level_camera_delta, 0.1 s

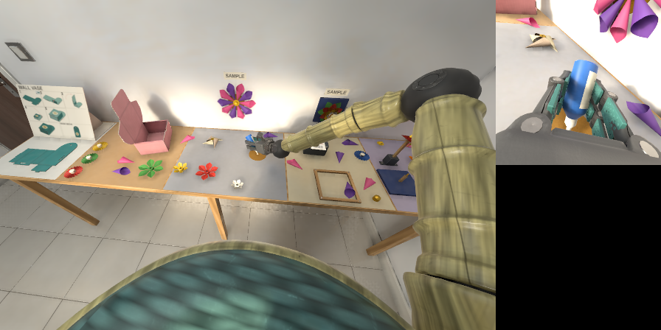R 21 620 722, -57 44 69, 77 -1 64, 36. Base. Camera 1448, 0 75 67, 100 0 0

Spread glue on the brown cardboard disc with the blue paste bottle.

R512491505500500500495 B500500500
